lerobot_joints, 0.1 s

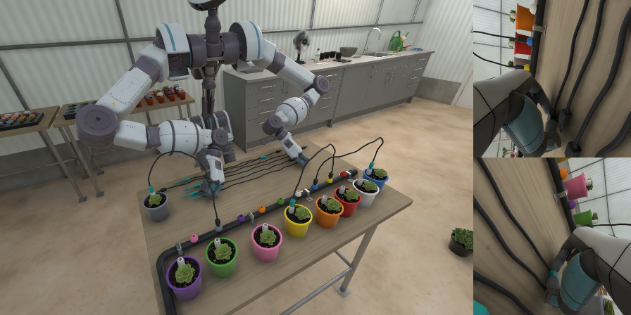R joints 84 47 -113 131 11 -109 81, 465 -247 6, -1 -61 -79, 100 -1 0, 1, tips 24 43 133, 27 74 135, 9 54 93. L joints 51 58 -80 132 -12 -98 48, 475 296 7, 15 68 -72, -98 21 0, 4, tips 24 -40 134, 27 -75 136, 8 -55 93. Torso joints 506. Base. Camera 1145 -427 637, -75 37 -54, 46 89 -3
{"right_j1.pos": 83.7, "right_j2.pos": 47.5, "right_j3.pos": -113.5, "right_j4.pos": 130.9, "right_j5.pos": 11.4, "right_j6.pos": -108.5, "right_j7.pos": 81.5, "right_grip.pos": 1, "right_thumb_x.pos": 24.2, "right_thumb_y.pos": 42.6, "right_thumb_z.pos": 133.3, "right_index_x.pos": 26.7, "right_index_y.pos": 73.7, "right_index_z.pos": 135.3, "right_middle_x.pos": 8.8, "right_middle_y.pos": 54.3, "right_middle_z.pos": 92.8, "left_j1.pos": 50.7, "left_j2.pos": 57.8, "left_j3.pos": -79.6, "left_j4.pos": 132.2, "left_j5.pos": -11.9, "left_j6.pos": -97.7, "left_j7.pos": 48.1, "left_grip.pos": 3, "left_thumb_x.pos": 24.3, "left_thumb_y.pos": -40.5, "left_thumb_z.pos": 133.5, "left_index_x.pos": 26.8, "left_index_y.pos": -74.6, "left_index_z.pos": 135.7, "left_middle_x.pos": 8.3, "left_middle_y.pos": -54.5, "left_middle_z.pos": 92.6, "t1.pos": 506.5, "forward.pos": 0.0, "left.pos": 0.0, "turn_left.pos": 0.0}

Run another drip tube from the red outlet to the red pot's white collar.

{"right_j1.pos": 83.9, "right_j2.pos": 47.6, "right_j3.pos": -113.7, "right_j4.pos": 130.9, "right_j5.pos": 11.8, "right_j6.pos": -108.0, "right_j7.pos": 81.6, "right_grip.pos": 0, "right_thumb_x.pos": 25.2, "right_thumb_y.pos": 51.6, "right_thumb_z.pos": 128.3, "right_index_x.pos": 28.7, "right_index_y.pos": 63.7, "right_index_z.pos": 130.3, "right_middle_x.pos": 8.8, "right_middle_y.pos": 53.2, "right_middle_z.pos": 88.8, "left_j1.pos": 50.5, "left_j2.pos": 57.9, "left_j3.pos": -79.6, "left_j4.pos": 132.1, "left_j5.pos": -11.9, "left_j6.pos": -97.4, "left_j7.pos": 48.3, "left_grip.pos": 0, "left_thumb_x.pos": 24.3, "left_thumb_y.pos": -43.6, "left_thumb_z.pos": 133.4, "left_index_x.pos": 27.5, "left_index_y.pos": -70.1, "left_index_z.pos": 135.8, "left_middle_x.pos": 8.2, "left_middle_y.pos": -54.5, "left_middle_z.pos": 92.7, "t1.pos": 506.7, "forward.pos": 0.0, "left.pos": 0.0, "turn_left.pos": 0.0}
